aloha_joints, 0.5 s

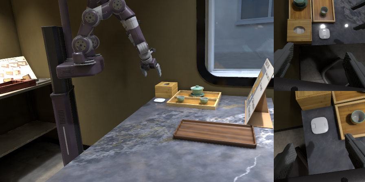R joints 0 26 32 103 89 29 36, 472 -80 226, 29 48 -83, 86 -50 0, 93. L joints 17 4 2 129 52 38 80, 419 184 418, 42 -38 -82, -67 -74 0, 94. Torso joints 783. Base. Camera 298 -1501 503, 4 96 -26, 100 -6 -8
[0.296, 0.063, 0.032, 2.259, 0.914, 0.668, 1.401, 1.00, -0.002, 0.452, 0.554, 1.791, 1.556, 0.505, 0.634, 0.99, 0.783, 0.000, 0.000, 0.000]

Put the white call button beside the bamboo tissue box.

done
